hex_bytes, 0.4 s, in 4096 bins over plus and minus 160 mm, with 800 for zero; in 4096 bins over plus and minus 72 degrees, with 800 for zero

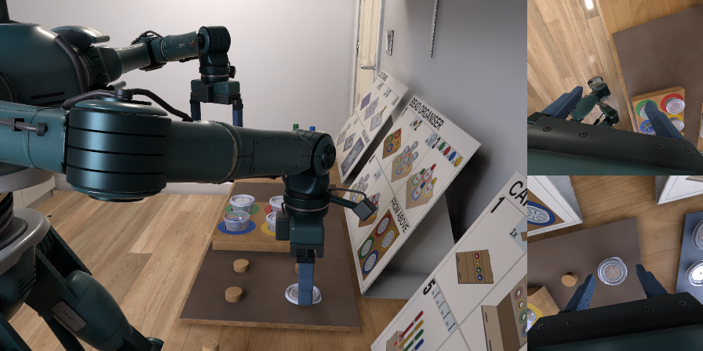R 63 392 622, 1 100 0, -7 0 -100, 71. L -112 264 1065, 0 100 -1, 83 0 -56, 110. Base. Camera 1240, 0 33 94, 100 0 0

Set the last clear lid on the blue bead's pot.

7E47C08F3800800800690800800800800800800000800800800
